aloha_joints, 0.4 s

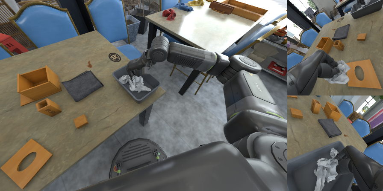R joints 84 45 -77 111 75 -60 11, 490 -86 83, 0 0 -100, 58 82 0, 0, tips 14 40 125, 21 51 126, 4 48 126, -12 46 121, -28 88 110. L joints 140 127 -100 128 96 -89 -15, 265 461 153, 0 0 -100, -94 35 0, 0, tips 16 -40 125, 22 -53 126, 3 -48 126, -13 -47 122, -28 -49 109. Torso joints 191. Base. Camera 137 -20 499, 48 -18 -86, -27 -96 4
[2.448, 2.214, -1.738, 2.230, 1.680, -1.549, -0.268, 0.00, 0.016, -0.040, 0.125, 0.022, -0.053, 0.126, 0.003, -0.048, 0.126, -0.013, -0.047, 0.122, -0.028, -0.049, 0.109, 1.472, 0.787, -1.336, 1.932, 1.312, -1.051, 0.185, 0.00, 0.014, 0.040, 0.125, 0.021, 0.051, 0.126, 0.004, 0.048, 0.126, -0.012, 0.046, 0.121, -0.028, 0.088, 0.110, 0.191, 0.000, 0.000, 0.000]

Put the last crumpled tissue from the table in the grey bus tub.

[2.446, 2.155, -1.750, 2.293, 1.704, -1.523, -0.187, 0.00, 0.020, -0.078, 0.104, 0.019, -0.029, 0.115, 0.006, -0.036, 0.119, -0.013, -0.048, 0.122, -0.028, -0.050, 0.109, 1.473, 0.788, -1.334, 1.932, 1.314, -1.052, 0.185, 0.02, 0.016, 0.031, 0.123, 0.021, 0.068, 0.126, 0.004, 0.071, 0.127, -0.014, 0.071, 0.124, -0.028, 0.090, 0.109, 0.191, 0.000, 0.000, 0.000]
